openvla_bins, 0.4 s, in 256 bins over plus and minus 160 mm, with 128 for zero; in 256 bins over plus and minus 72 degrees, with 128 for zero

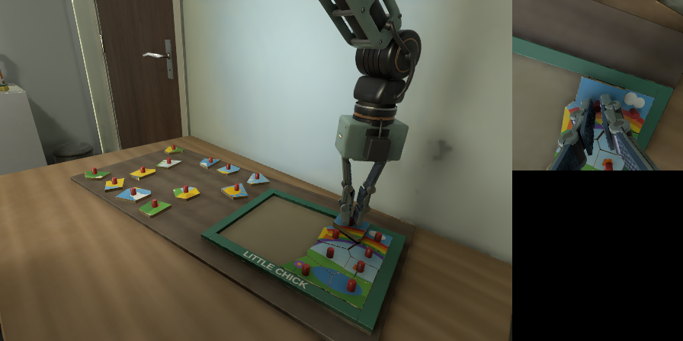R 184 82 523, -4 91 42, 100 5 -3, 10. Base. Camera 1061, 4 -91 -41

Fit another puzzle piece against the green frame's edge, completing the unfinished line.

128 135 132 128 128 128 0 128 128 128
